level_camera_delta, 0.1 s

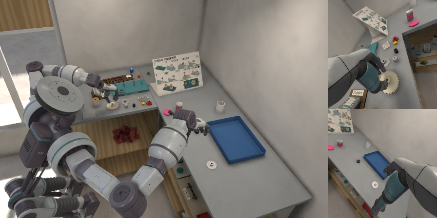R 207 1072 1003, 0 100 0, 78 0 63, 119, tips 21 -14 152, 30 130 154, 6 130 155. L -341 1319 1597, 0 100 0, -74 0 -68, 31, tips 22 -32 152, 33 -84 154, 9 -84 153. Base. Camera 1387, 3 66 75, 100 -4 0

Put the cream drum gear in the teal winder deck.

R500500500 L499508501500500500506t499503500i501497500m500497501 B500500500
